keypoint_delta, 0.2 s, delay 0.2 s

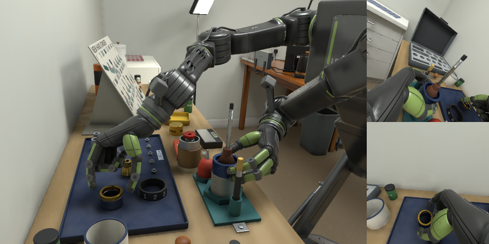R -126 300 462, -4 86 -50, -100 -1 7, 37, tips 15 11 124, 15 82 125, 6 44 74, -10 40 66, -22 40 59. L 97 275 501, -89 37 -27, -29 -1 96, 47, tips 15 -16 124, 24 -79 125, 6 -79 125, -10 -43 56, -22 -42 50. Base. Camera 350, 1 35 94, 100 -3 0

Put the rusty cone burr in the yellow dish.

R520434512508500508517500496t500500500i500500500m500500500l501499501 L500501500505499486496499514t500469491i498517497m500517496r500501500l500500500 B500500500
